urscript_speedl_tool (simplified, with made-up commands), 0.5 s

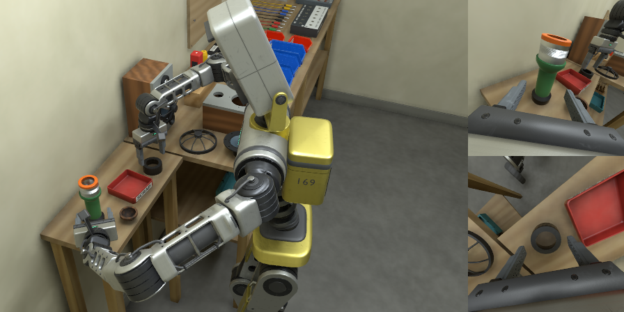R -240 1042 1297, 0 100 0, -68 0 -74, 82. L -365 1023 988, -29 24 93, 95 0 30, 76. Base. Camera 1960, 3 62 78, 100 -4 0

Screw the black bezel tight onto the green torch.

right: speedl(in_tool([-0.001, -0.001, 0.068, 0.00, 0.00, 0.00]), a=5)
right: rq_move(65)
left: speedl(in_tool([0.000, 0.000, 0.000, 0.00, 0.00, 0.00]), a=5)
left: rq_move(79)
set_base([0.000, 0.000, 0.000])
